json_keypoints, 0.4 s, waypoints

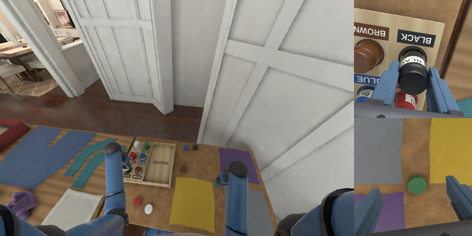R 337 -286 117, 0 0 -100, 0 100 0, 94. L 476 328 89, 0 0 -100, 17 98 0, 41. Base. Camera 132 -3 875, 71 -3 -71, -4 -100 0
{"right": {"points": [336.7, -285.8, 237.0, 336.8, -342.9, 117.0, 336.7, -228.9, 117.0]}, "left": {"points": [475.7, 328.1, 208.9, 481.2, 357.9, 88.9, 470.5, 297.8, 89.0]}, "base": [0.0, 0.0, 0.000]}

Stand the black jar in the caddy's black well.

{"right": {"points": [336.7, -285.7, 237.1, 336.7, -342.8, 117.1, 336.7, -228.8, 117.1]}, "left": {"points": [476.4, 327.0, 201.7, 481.2, 354.2, 81.7, 471.6, 299.7, 81.7]}, "base": [0.1, 0.1, 0.000]}
